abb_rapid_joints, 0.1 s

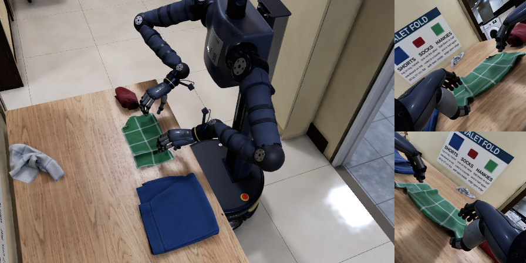R joints 61 31 -118 131 -21 -82 104, 376 -3 845, 37 23 -90, 85 31 42, 57, tips 15 10 124, 21 82 126, 4 81 126, -13 82 122, -27 85 110. L joints 30 75 -91 140 -40 -56 105, 361 202 846, 40 -17 -90, -89 17 -43, 55, tips 15 -12 124, 21 -82 126, 4 -82 125, -12 -80 122, -28 -85 110. Torso joints 700. Base. Camera 628 1166 2046, -25 -62 -74, -95 31 6
T_ROB_R: MoveAbsJ [61.1,30.8,-117.6,131.2,-20.8,-82.2,103.9], vmax, fine, tool0;
T_ROB_R: g_MoveTo 56.8;
T_ROB_R: Set_thumb [15.1,9.8,124.3];
T_ROB_R: Set_index [21.1,81.8,125.6];
T_ROB_R: Set_middle [4.1,81.5,125.5];
T_ROB_R: Set_ring [-12.8,81.8,121.8];
T_ROB_R: Set_little [-27.4,84.7,109.6];
T_ROB_L: MoveAbsJ [30.1,75.1,-91.3,139.5,-39.6,-55.5,104.8], vmax, fine, tool0;
T_ROB_L: g_MoveTo 55.0;
T_ROB_L: Set_thumb [15.0,-12.0,124.2];
T_ROB_L: Set_index [20.8,-82.0,125.5];
T_ROB_L: Set_middle [3.9,-81.8,125.4];
T_ROB_L: Set_ring [-12.1,-79.7,122.0];
T_ROB_L: Set_little [-27.9,-85.2,109.8];
Set_torso [699.8];
Set_base [0.0,0.0,0.0];

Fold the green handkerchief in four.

T_ROB_R: MoveAbsJ [66.1,33.6,-116.8,135.0,-13.9,-77.0,99.7], vmax, fine, tool0;
T_ROB_R: g_MoveTo 60.9;
T_ROB_R: Set_thumb [15.1,8.9,124.6];
T_ROB_R: Set_index [21.1,84.5,125.4];
T_ROB_R: Set_middle [4.2,83.8,125.3];
T_ROB_R: Set_ring [-12.8,85.4,121.7];
T_ROB_R: Set_little [-27.3,86.5,109.3];
T_ROB_L: MoveAbsJ [34.3,80.5,-90.2,142.4,-31.3,-46.8,98.2], vmax, fine, tool0;
T_ROB_L: g_MoveTo 60.0;
T_ROB_L: Set_thumb [15.0,-8.9,124.0];
T_ROB_L: Set_index [20.8,-84.3,125.4];
T_ROB_L: Set_middle [3.9,-83.7,125.3];
T_ROB_L: Set_ring [-12.3,-85.4,122.0];
T_ROB_L: Set_little [-27.7,-86.5,109.6];
